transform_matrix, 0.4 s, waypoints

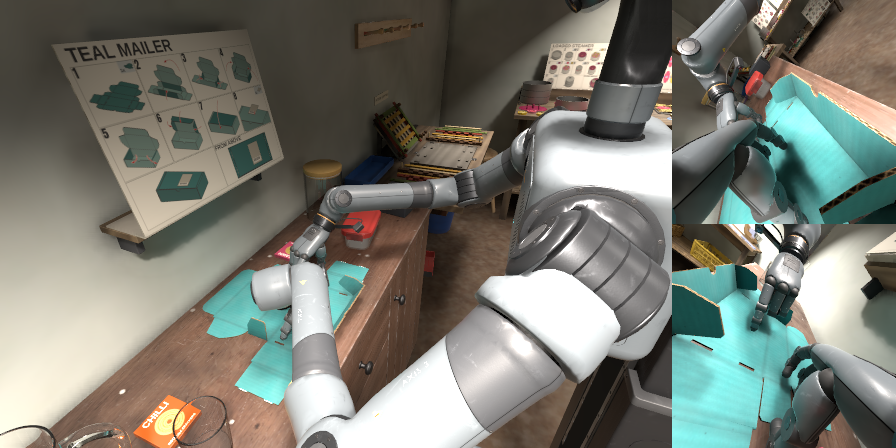R 593 -126 9, 13 12 -98, 30 94 15, 36, tips 16 10 111, 27 80 112, 6 44 75, -13 40 67. L 528 34 19, 26 -4 -96, -3 100 -5, 58, tips 14 5 123, 28 -96 125, 6 -44 71, -13 -41 63. Base. Camera 154 559 626, 39 -78 -49, -90 -43 -4
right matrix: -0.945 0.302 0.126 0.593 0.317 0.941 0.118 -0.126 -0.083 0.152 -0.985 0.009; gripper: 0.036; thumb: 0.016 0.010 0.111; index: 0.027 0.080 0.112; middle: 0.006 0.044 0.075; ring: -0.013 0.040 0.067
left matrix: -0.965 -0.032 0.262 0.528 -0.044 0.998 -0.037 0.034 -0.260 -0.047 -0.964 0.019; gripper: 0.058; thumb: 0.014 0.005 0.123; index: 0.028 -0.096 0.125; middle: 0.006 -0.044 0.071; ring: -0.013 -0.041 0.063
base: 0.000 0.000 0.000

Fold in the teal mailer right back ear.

right matrix: -0.945 0.302 0.123 0.596 0.317 0.940 0.128 -0.118 -0.077 0.160 -0.984 0.026; gripper: 0.021; thumb: 0.017 0.014 0.111; index: 0.027 0.081 0.112
left matrix: -0.968 -0.037 0.249 0.528 -0.041 0.999 -0.010 0.038 -0.249 -0.020 -0.968 -0.001; thumb: 0.017 0.003 0.124; index: 0.028 -0.097 0.125
